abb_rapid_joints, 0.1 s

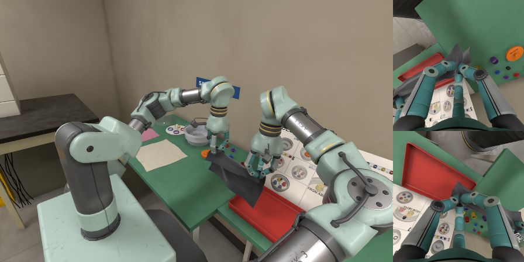R joints 118 19 -85 83 -115 134 109, 480 -74 227, 0 0 -100, -1 100 0, 4, tips 0 -2 147, 12 8 142, -11 9 148. L joints 117 28 -85 88 -118 137 104, 483 130 220, 0 1 -100, 0 100 1, 4, tips 0 5 148, 11 -6 148, -11 -6 147. Torso joints 246. Base. Camera -8 -308 616, 60 67 -44, 76 -65 3
T_ROB_R: MoveAbsJ [117.6,18.8,-85.1,83.2,-114.9,134.1,109.0], vmax, fine, tool0;
T_ROB_R: g_MoveTo 3.7;
T_ROB_R: Set_thumb [0.0,-1.5,147.2];
T_ROB_R: Set_index [11.5,7.9,142.0];
T_ROB_R: Set_middle [-11.0,8.8,147.8];
T_ROB_L: MoveAbsJ [116.6,27.8,-85.1,88.2,-118.1,136.6,103.7], vmax, fine, tool0;
T_ROB_L: g_MoveTo 4.1;
T_ROB_L: Set_thumb [0.0,4.5,148.3];
T_ROB_L: Set_index [11.0,-6.4,147.7];
T_ROB_L: Set_middle [-11.3,-6.1,147.4];
Set_torso [246.3];
Set_base [0.0,0.0,0.0];

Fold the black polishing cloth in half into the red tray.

T_ROB_R: MoveAbsJ [117.4,20.0,-85.2,83.7,-114.9,134.0,108.5], vmax, fine, tool0;
T_ROB_R: g_MoveTo 4.7;
T_ROB_R: Set_thumb [0.0,11.7,139.4];
T_ROB_R: Set_index [9.9,6.3,140.9];
T_ROB_R: Set_middle [6.6,-3.6,137.5];
T_ROB_L: MoveAbsJ [116.6,26.5,-85.3,87.2,-118.2,136.7,103.9], vmax, fine, tool0;
T_ROB_L: g_MoveTo 0.0;
T_ROB_L: Set_thumb [0.0,-10.7,140.0];
T_ROB_L: Set_index [-5.1,2.7,138.0];
T_ROB_L: Set_middle [4.7,2.5,138.1];
Set_base [5.7,-20.2,0.0];
